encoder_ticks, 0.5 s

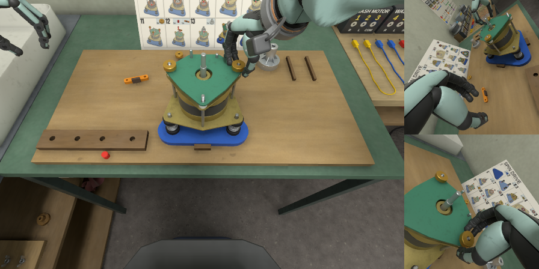R joints 129 67 -96 122 99 -65 79, 498 -70 985, 0 -1 -100, 88 47 -1, 27, tips 11 19 104, 21 58 105, 5 59 105. L joints 110 100 -81 106 147 -73 -8, 502 299 1025, 1 0 -100, -56 83 -1, 29, tips 13 -18 104, 20 -59 105, 5 -60 105. Torso joints 148. Base. Head 0 46. Camera 202 0 1240, 49 0 -87, 0 -100 0
3515,2806,960,3435,3176,1312,2952,27,11,19,104,21,58,105,5,59,105,3296,3190,1129,3258,3716,1216,1956,29,13,-18,104,20,-59,105,5,-60,105,148,0,0,2048,2048,2569

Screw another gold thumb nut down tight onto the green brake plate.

3270,2773,1200,3190,3714,1212,1847,26,12,20,104,21,58,105,6,58,105,3296,3190,1129,3258,3716,1216,1956,29,13,-18,104,20,-60,105,5,-59,105,148,0,0,2048,2048,2569
